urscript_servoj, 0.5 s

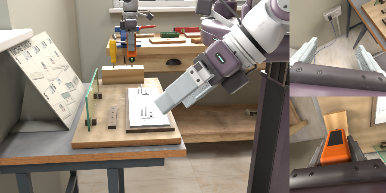R joints 30 22 34 95 0 28 -29, 387 -375 965, 1 -1 -100, 2 100 -1, 46. L joints 68 30 19 112 74 48 6, 342 451 1017, 67 -25 -69, -55 -80 -24, 94. Torso joints 779. Base. Camera 435 901 1190, -8 -94 -34, -100 9 -1
servoj([0.5194, 0.3871, 0.5974, 1.6501, 0.0006, 0.4962, -0.5009]) # right
rq_move(130) # right
servoj([1.1829, 0.5310, 0.3243, 1.9576, 1.2983, 0.8440, 0.1038]) # left
rq_move(0) # left
set_torso([0.779])
set_base([0.000, 0.000, 0.0000])

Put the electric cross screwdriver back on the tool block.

servoj([0.5195, 0.3902, 0.5982, 1.6486, -0.0017, 0.4953, -0.4990]) # right
rq_move(82) # right
